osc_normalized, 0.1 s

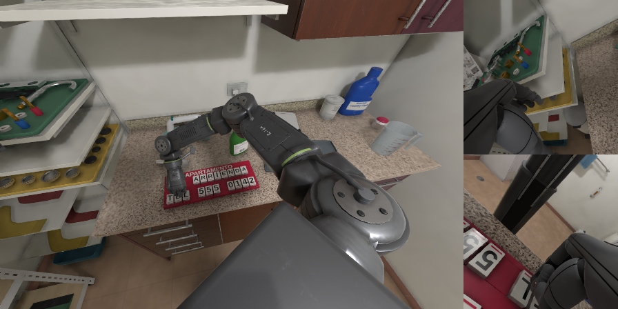R 464 -109 965, 0 0 -100, -89 46 0, 0, tips 19 38 70, 14 41 105, 5 37 62, -8 33 57, -19 33 50. L 547 166 1295, 0 0 -100, -100 0 0, 81, tips 13 10 103, 18 -89 104, 3 -90 105, -11 -90 102, -24 -88 86. Base. Head -41 48. Camera 114 -51 1523, 50 -44 -75, -66 -75 0

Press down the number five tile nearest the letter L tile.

[-0.012, -0.015, -0.008, -0.001, 0.000, -0.121, 1.00, 0.000, 0.000, 0.000, 0.000, -0.011, -0.003, 0.000, 0.000, 0.000, 0.000, 0.000, 0.000, 0.000, 0.000, 0.000, 0.000, 0.000, 0.000, 0.000, 0.000, 0.000, -1.00, 0.000, 0.000, 0.000, 0.000, 0.000, 0.000, 0.000, 0.000, 0.000, 0.000, 0.000, 0.000, 0.000, 0.000, 0.000, 0.000, 0.000, 0.000, 0.000, 0.000]
